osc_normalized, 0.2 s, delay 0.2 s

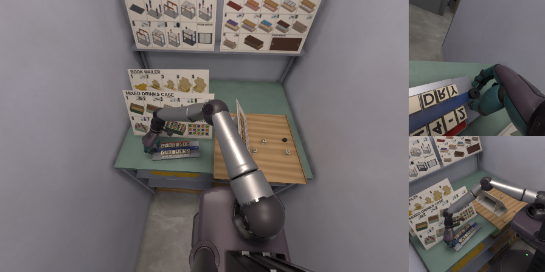R 410 477 46, -2 2 -100, -76 65 3, 29, tips 15 25 124, 24 69 125, 6 69 125, -10 40 66, -21 39 59. Base. Head 3 57. Camera 13 159 842, 54 2 -84, 5 -100 0

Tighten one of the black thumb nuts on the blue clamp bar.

[0.000, 0.001, -0.001, -0.004, -0.003, -0.196, 0.85, 0.001, 0.033, -0.010, -0.006, -0.006, -0.005, -0.001, -0.012, -0.009, 0.000, 0.000, 0.000, 0.000, 0.000, 0.000, 0.000, 0.000, 0.000, 0.000, 0.000]
